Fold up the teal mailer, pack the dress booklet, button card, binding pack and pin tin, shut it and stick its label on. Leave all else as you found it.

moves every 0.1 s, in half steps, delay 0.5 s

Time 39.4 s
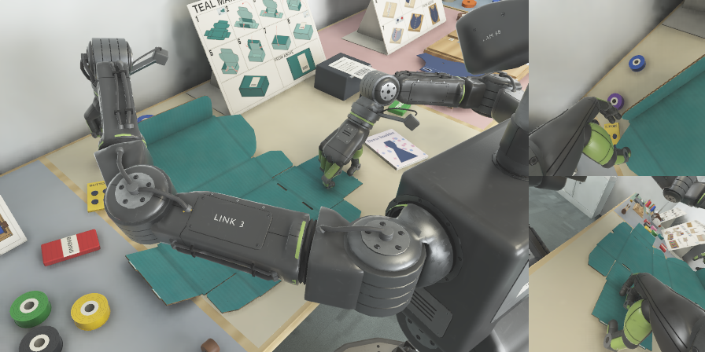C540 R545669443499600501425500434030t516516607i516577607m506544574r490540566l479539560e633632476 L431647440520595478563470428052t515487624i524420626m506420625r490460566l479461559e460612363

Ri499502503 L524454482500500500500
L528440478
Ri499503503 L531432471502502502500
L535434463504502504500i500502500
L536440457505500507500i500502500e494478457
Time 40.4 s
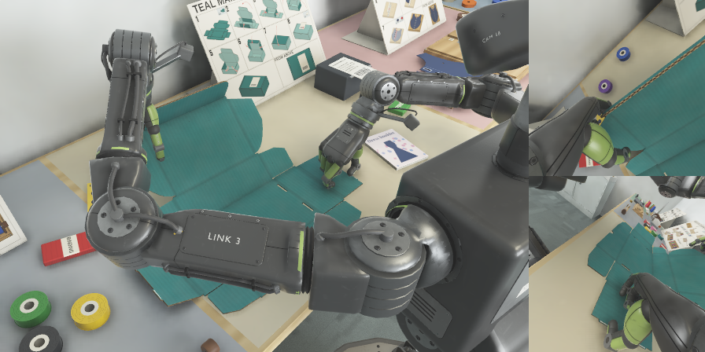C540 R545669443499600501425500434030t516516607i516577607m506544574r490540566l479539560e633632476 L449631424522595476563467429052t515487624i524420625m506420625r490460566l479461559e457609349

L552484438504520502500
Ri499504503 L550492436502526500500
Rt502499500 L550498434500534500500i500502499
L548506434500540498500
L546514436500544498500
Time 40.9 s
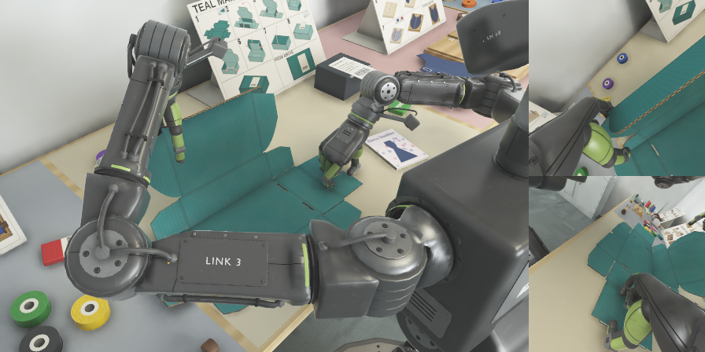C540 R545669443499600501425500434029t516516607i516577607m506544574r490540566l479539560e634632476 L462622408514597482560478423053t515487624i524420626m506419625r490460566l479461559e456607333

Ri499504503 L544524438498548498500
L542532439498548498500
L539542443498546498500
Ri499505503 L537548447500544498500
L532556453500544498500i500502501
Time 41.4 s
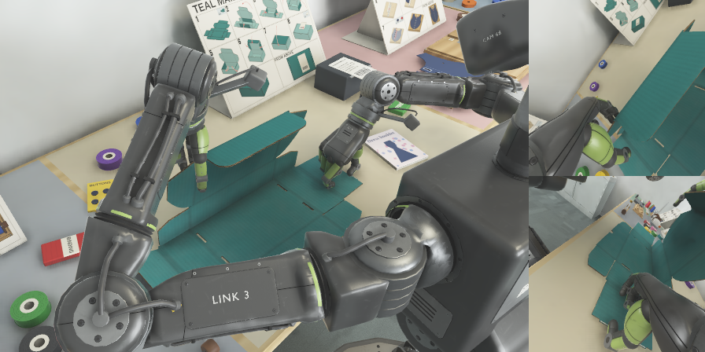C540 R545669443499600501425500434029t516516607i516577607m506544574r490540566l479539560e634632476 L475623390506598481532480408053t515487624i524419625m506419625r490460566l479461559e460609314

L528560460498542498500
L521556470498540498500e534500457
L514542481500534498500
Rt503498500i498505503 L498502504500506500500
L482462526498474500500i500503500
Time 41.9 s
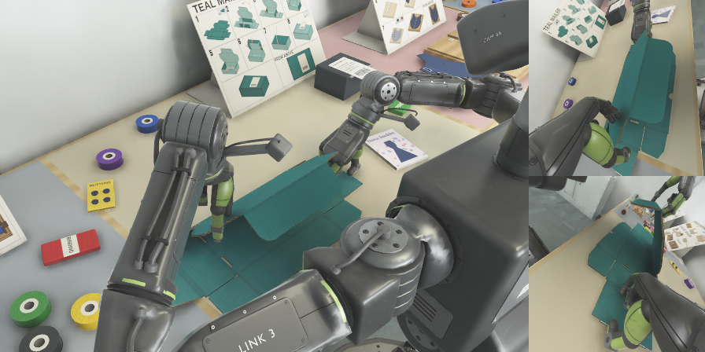C540 R545669443499600501425500434029t516516607i516578607m506544574r490540566l479539560e634632476 L484633376498598480494480402053t515487624i524420625m506419625r490460566l479461559e469609296

L466436547498454500500
L456426560500448500500
L449428572500452502500
L441438581500460502500
L434454587500466500500i501499500
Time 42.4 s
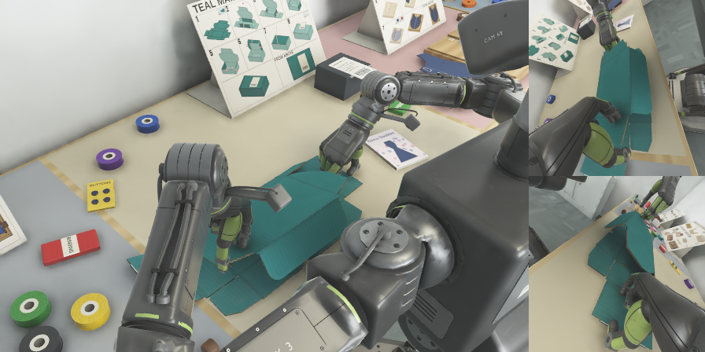C540 R545669442499600501425500434029t515517607i516578607m506544574r490540566l479539560e634633476 L486639372495598480478479405052t515487624i524421626m506419625r490460566l479461559e474609289

Rt504498500 L432468588498472500500i501498499
Rt504498501 L436484583498478502500i500498500e480488585
L441494573500482502500
Rt504497501 L453500558502488504500
R502524500 L460502543500494502500
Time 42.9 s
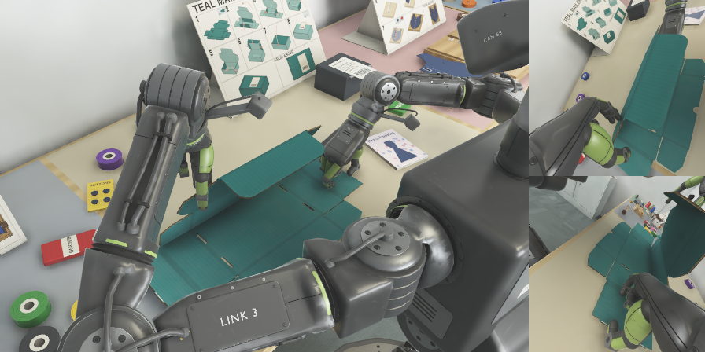C540 R545669442499600501425500433029t515516607i516578607m506544574r490540566l479539560e634632476 L472622391505598480518480404051t515487624i524422626m506419625r490460566l479461559e460610315

R502510500 L460488523500500502500
R504490500 L452474502502506502500
R508458503e503472506 L444472477504512502500
R512426503498504500500t499500500i499501501 L440478455504516502500
R516412505500514500500t497502499i500497498 L446492435506520503500
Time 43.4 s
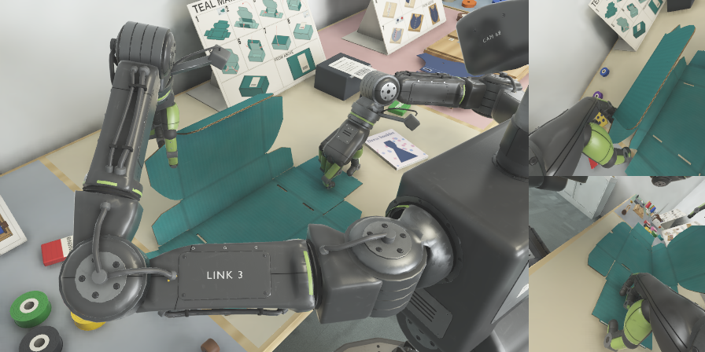C540 R545669443499600501425500433029t516516607i516578607m506544574r490540566l479539560e633632476 L459620408508598480532479408053t515487624i524420626m506419625r490460566l479461559e456608332

R519418510500526500500i501496497 L458512428510522501500
R517436514500544500500 L482536436514526501500
R513452513500554500500i500498499 L507554446520530502500
R509464513500552500500i500499500 L524558458522528502500
R507472511500546500500 L527552468518524502500
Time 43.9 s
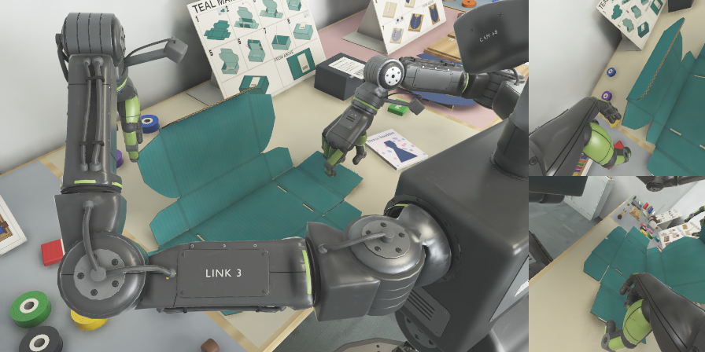C540 R547656444500600500422500437033t518514607i515581610m506544574r490540566l479539560e635625477 L443615401504598482521482404053t515487624i524420626m506419625r490460566l479461559e457608327

R505484507500526500500 L520530484510514499500
R504494502500508500500 L508508497504504498500
R502500502
hold
hold
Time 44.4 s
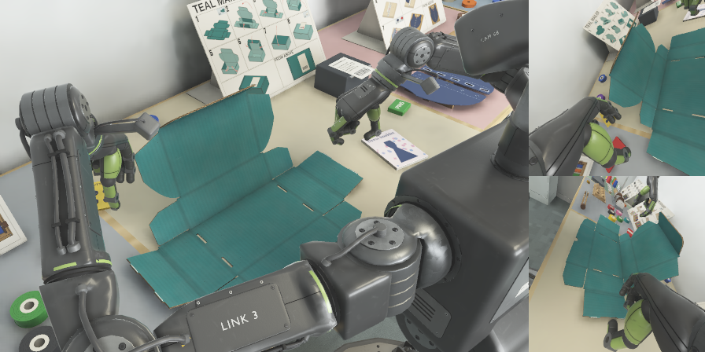C540 R550643447500600500403500476030t516516607i516578608m506544574r490540566l479539560e641617477 L443628388499600498496498400052t515487624i524420626m506419625r490460566l479461559e465611302

hold
L504498500
R504500498
hold
hold
hold
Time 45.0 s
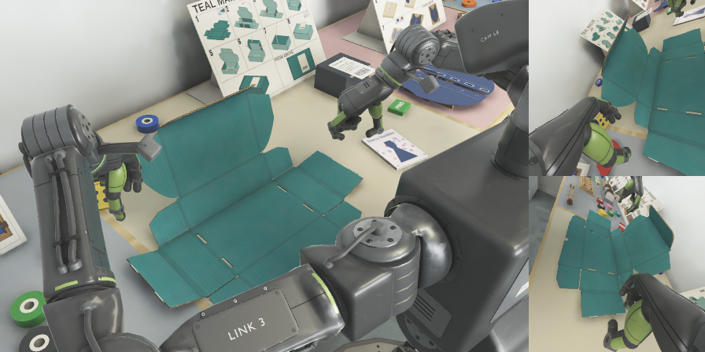C540 R550642447500600500402500480030t516516607i516578608m506544574r490540566l479539560e641616477 L444630387500600500494500400052t515487624i524420626m506419625r490460566l479461559e466611300

B496502502
B487507509
B473514518
L503496488 B461521526
B454525530
B452525531
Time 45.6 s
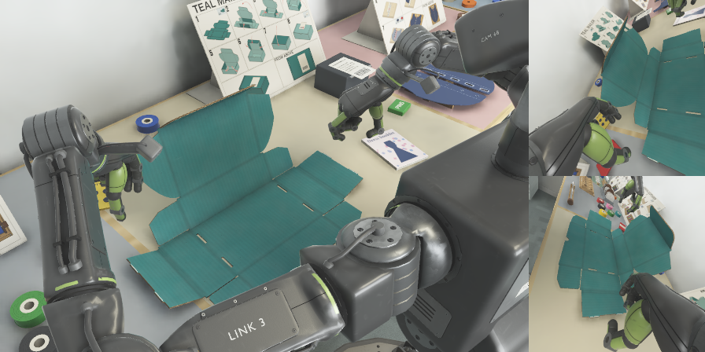C540 R550643447500600500402500480030t516516607i516578608m506544574r490540566l479539560e642616477 L444630387500600500494500400052t515487624i524420626m506419625r490460566l479461559e466611300

B456522528
B465518523
B478512515
hold
hold
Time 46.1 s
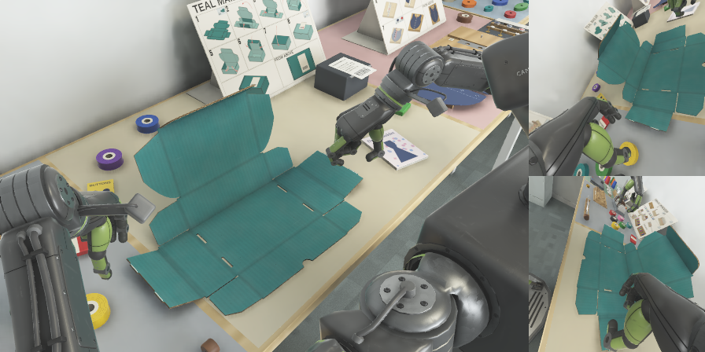C540 R545642418500600501405500470030t516516607i516578608m506544574r490540566l479539560e633616459 L445630349500600500504500400052t515487624i524420626m506419625r490460566l479461559e476610264

hold
hold
hold
hold
R502498500
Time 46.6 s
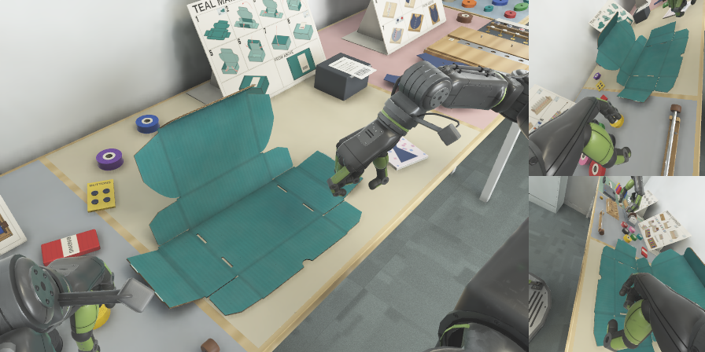C540 R544642405500600501406500466030t516516607i516578608m506544574r490540566l479539560e630617449 L448630330500600500509500400052t515487624i524420626m506419625r490460566l479461559e482611248

hold
hold
hold
R498502500500512500500 L517504530500506500500t500502500i500497500m500498500
R494506499500524500500 L535510563500514500500
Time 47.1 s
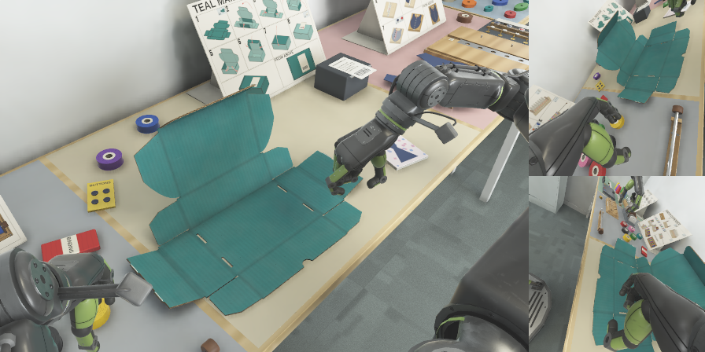C540 R544643406500600500406500466030t516516607i516578608m506544574r490540566l479539560e630616449 L447630331500600500509500400052t515487624i524420626m506419625r490460566l479461559e482611248

R494510499500528500500 L548516591500520500500m500498500
R492510501500530502500 L553518601500522500500
R490512501500534502500 L557518605500522500500
R490512499500538500500 L557518605500522502500
R490512497500540500500 L557518605502522502500e468512594
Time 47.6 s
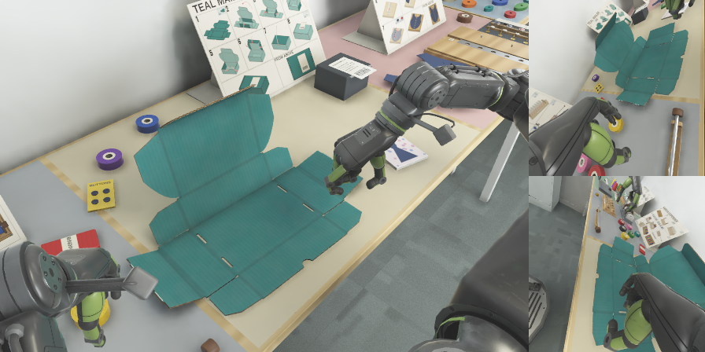C540 R543643406501600500403501474030t516516607i516578608m506544574r490540566l479539560e629616449 L451631338500600500504500400055t515488624i524418626m506418625r490460566l479461559e479612252

R488512497500540500500 L557518605502522500500
R487512493502538502500 L557522601502524502500
R483512488502536502500 L557528599504524504500
R478512480502536500500 L556542595505528508500
R472512471502534502500 L553552587507530513500
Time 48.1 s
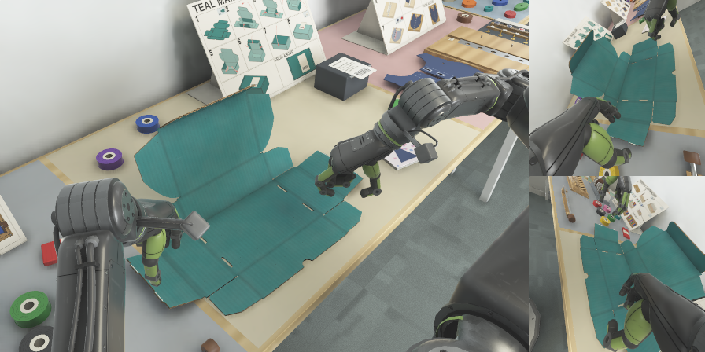C540 R540647406500600500400500508030t516516607i516578608m506544574r490540566l479539560e624617449 L466637367500600499482499402057t515489624i524417626m506417625r490460566l479461559e468617275

R465512461502532504500e412496476 L542562574507524513500
R460512454502530504500e405498467 L529568559507518511500
R456512448504528504500e399498457 L511568539505510507500
R453514444502528502500e404486455 L498560524502504502500
R455516446502526502500e410466450 L495546510
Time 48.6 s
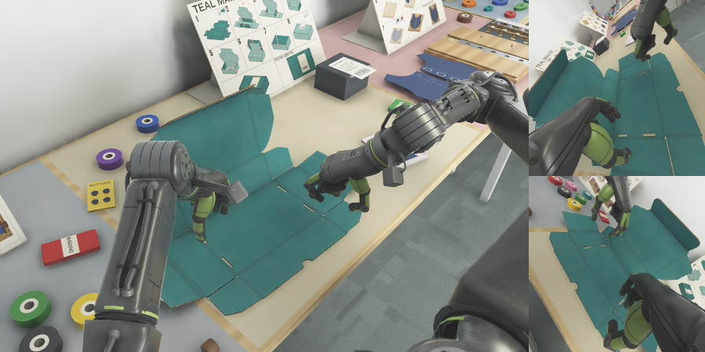C540 R533651402499600501409499541030t516516607i516578608m506544574r490540566l479539560e608617447 L480647394494600502458500409057t515489624i524417626m506417625r490460566l479461559e466623301

R456520448504524504500e419460445 L502532500
R462522456502520504500e434466448 L500530496
R467528467500514502500e452478458 L500540496
R472532477500510502500e463496465 L503542492496500502500
R478532482500506502500 L507542487i501497500
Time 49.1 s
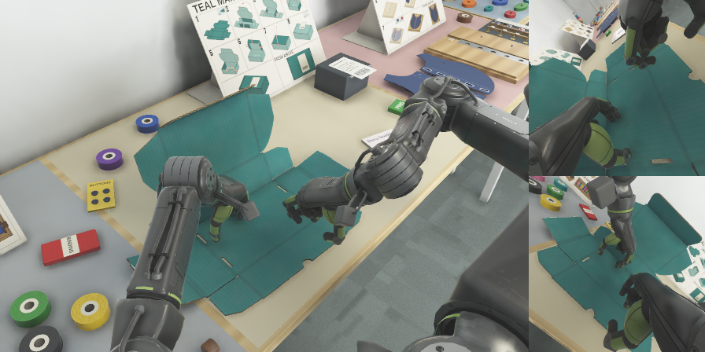C540 R521656388497600503423496564030t516516607i516578608m506544574r490540566l479539560e582613436 L483663405490599506450500413056t515489624i524418625m506417625r490460566l479461559e468630309

R487520491500504500500
Lt503501501
Lt505501501i503498501
hold
Lt506502501i504497501
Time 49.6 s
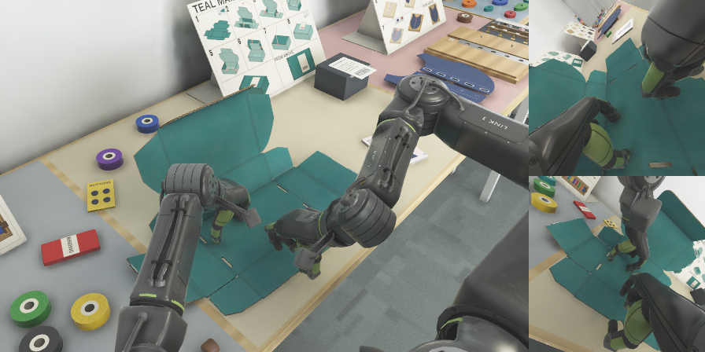C540 R512663379495600505432493573030t516516607i516578608m506544574r490540566l479539560e569610425 L484664404489599509451502413056t512489624i521418625m506417625r490460566l479461559e468631308

hold
R498500504 Lt507502501i505497501
R495500506 Lt507502501i505497501
Lt508502501i505497501
Li505497501
hold
Lt508503501
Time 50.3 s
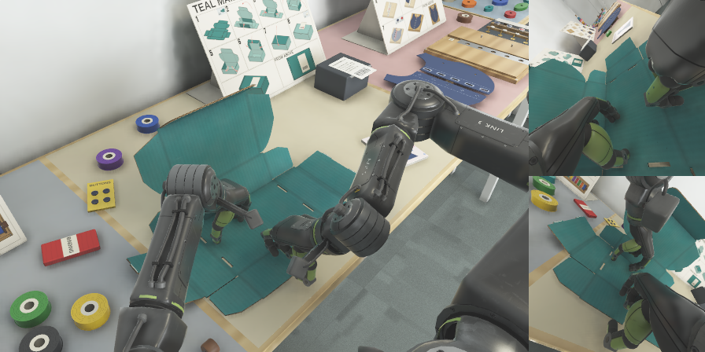C540 R512664378495600505433493574030t516516607i516578608m506544574r490540566l479539560e568610424 L484664404489599509451502413056t512488624i522418625m506417625r490460566l479461559e468631307

R500506502 Li504496501
R500518500
R500526500 Lt509503501
R500522502
R495514508
R489506515 Lt509504500
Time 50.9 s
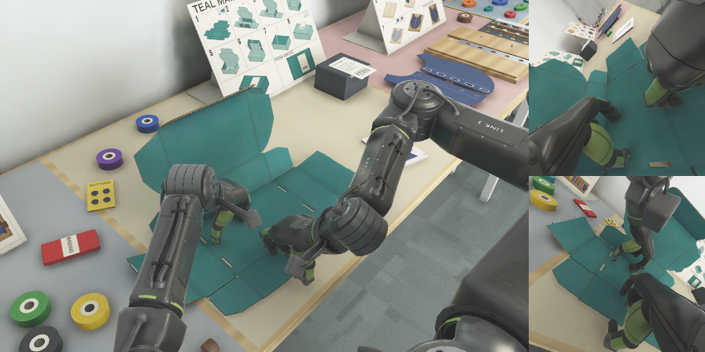C540 R511664379495600505433493574030t516516607i516578608m506544574r490540566l479539560e568610424 L484663404489599509451502413056t514488624i524418625m506417625r490460566l479461559e468631307

R484504521
R484504523
R486500519 Lt510504500i503495500
R490498517
R491494515500500500500t500503499 Lt510505500
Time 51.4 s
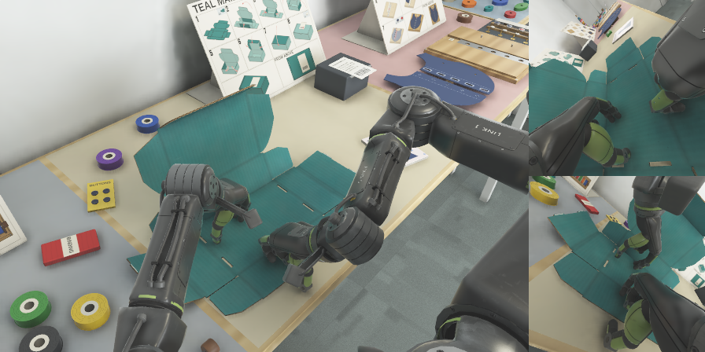C540 R510669380495600505433493574030t516516607i516578608m506544574r490540566l479539560e568613424 L484663404489599509451502413056t514488625i524418626m506417625r490460566l479461559e468631307

R491488513496500498500t499505499 L507542491
R491484513492502495500t499506498 Lt511506500
R491480515491502491500t499507497
R488480519489502489500t499508496
R486478521487502489500t498509495
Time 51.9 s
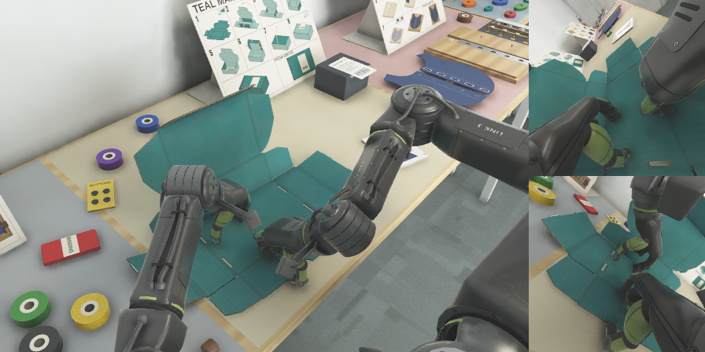C540 R508668382496600504432494573034t517512609i516578608m506544574r490540566l479539560e569613425 L484663404489599510451503413056t514488624i524417626m506417625r490460566l479461559e468631307

R484478523487502489500e507486507 Lt511506501
R482478526489502491500t498510494
R479480528491502493500t498510493 Lt512506501i504496500
R479484528494502495500
R486482523500504500500t498510492
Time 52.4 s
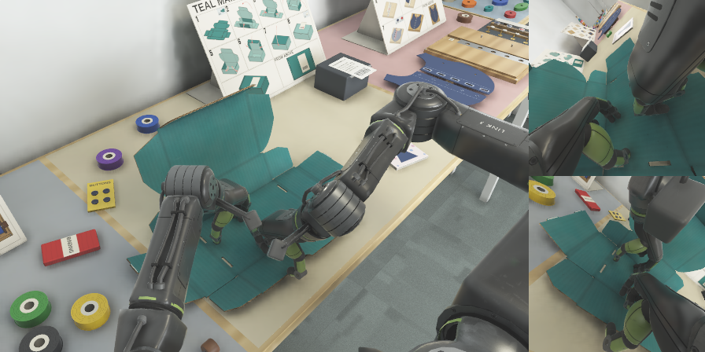C540 R508664382505600495432508573034t517512609i516578608m506544574r490540566l479539560e571612427 L484663404489599510451503413056t514489624i524417626m506417625r490460566l479461559e468631307

R497480510504504504500t498510492 Lt513507500
R518490502507502507500 Li503497500
R544508502511500511500t499499499
R563522510515500513500t501492503 Li501496500
R574532523517500514500t501491504
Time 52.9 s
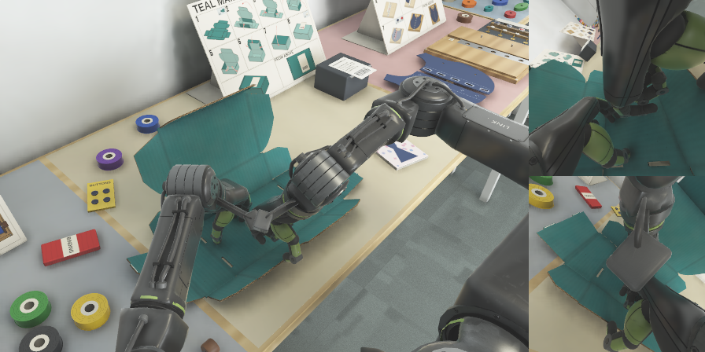C540 R506658384511599487433517572029t516516607i516578608m506544574r490540566l479539560e571609427 L484663404488599509450502413057t514489624i524416625m506417625r490460566l479461559e468631308

R571532534515500513500e545504534
R559530539511500511500 Li501496501
R538520529507500507500
R517508514 Lt513505500i501496501
R504502504
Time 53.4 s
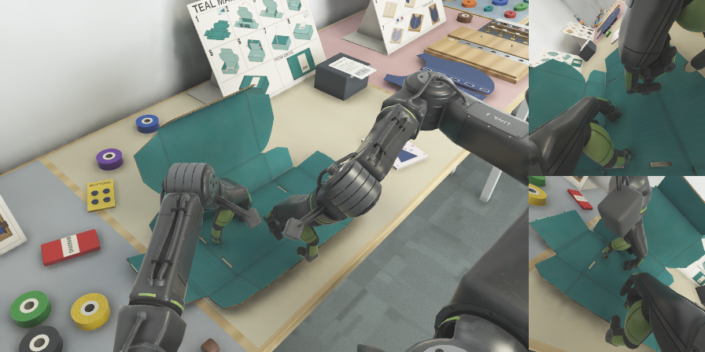C540 R518662387501600499433501574026t516519606i516578608m506544574r490540566l479539560e577609433 L484664404489599509450502413058t515490624i525417625m506417625r490460566l479461559e468631308

Rt500499500 Li501495501
hold
R498504502
R493510505 Lt512504501
R487512511
